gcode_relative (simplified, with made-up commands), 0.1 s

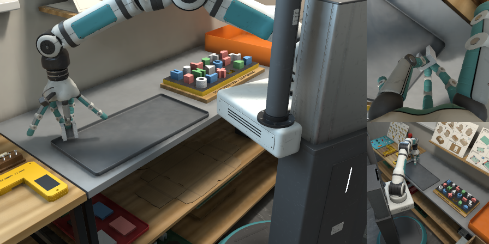R 403 605 848, -1 0 -100, 100 -5 -1, 10, tips 0 -13 147, 109 -35 132, 7 10 147, -8 11 147, -110 -36 132. Base. Camera -677 764 1410, 78 -41 -48, -47 -88 -2

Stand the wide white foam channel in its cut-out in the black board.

G91 G1 X0.0 Y0.0 Z13.3 A0.0 B0.0 C0.0 S0.0
M100 (index) -1.4 0.3 0.9
M100 (ring) 0.0 -1.3 -0.3
